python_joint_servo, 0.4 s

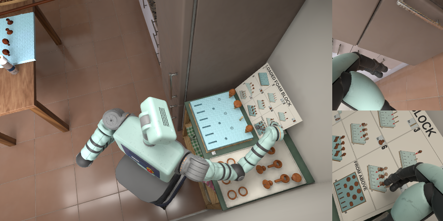R joints 29 40 21 96 71 -115 40, 514 -474 1009, 1 1 -100, 99 -16 1, 68, tips 13 -2 105, 20 79 106, 6 79 105. L joints -57 17 0 109 6 0 -6, 83 384 692, 17 29 -94, -98 8 -16, 81, tips 13 10 103, 18 -89 104, 3 -90 105. Torso joints 286. Base. Camera -155 -249 2216, 33 26 -91, 57 -82 -3
right.servo_j([0.512, 0.703, 0.373, 1.668, 1.242, -2.000, 0.697])
right.gripper.move(0.068)
right.move_thumb(0.013, -0.002, 0.105)
right.move_index(0.020, 0.079, 0.106)
right.move_middle(0.006, 0.079, 0.105)
left.servo_j([-0.999, 0.303, 0.001, 1.900, 0.104, -0.005, -0.101])
left.gripper.move(0.081)
left.move_thumb(0.013, 0.010, 0.103)
left.move_index(0.018, -0.089, 0.104)
left.move_middle(0.003, -0.090, 0.105)
torso.move(0.286)
base.move(0.000, 0.000, 0.000)

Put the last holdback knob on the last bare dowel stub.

right.servo_j([0.451, 0.760, 0.481, 1.616, 1.043, -2.016, 0.947])
right.move_thumb(0.013, -0.001, 0.105)
right.move_index(0.020, 0.080, 0.106)
left.servo_j([-0.997, 0.302, 0.001, 1.898, 0.103, -0.005, -0.101])
torso.move(0.287)
